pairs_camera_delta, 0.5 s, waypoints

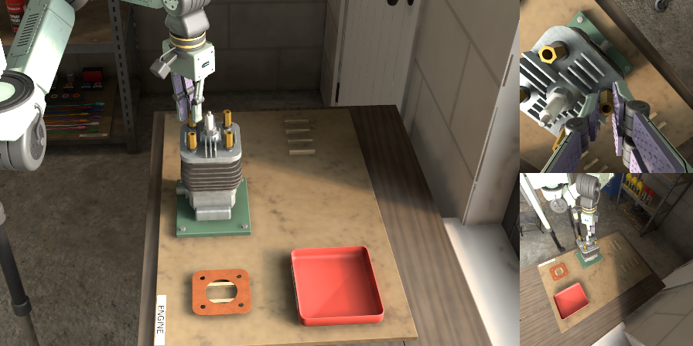R -131 -119 1338, -2 77 63, -76 -42 49, 12. Base. Camera 1005, 2 -77 -64

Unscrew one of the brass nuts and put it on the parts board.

position x=+0 y=+0 z=+1 rotation rx=+1.3 ry=-50.6 rz=-41.5 grip=-12 | base forward=+0 left=+0 turn_left=+0.0
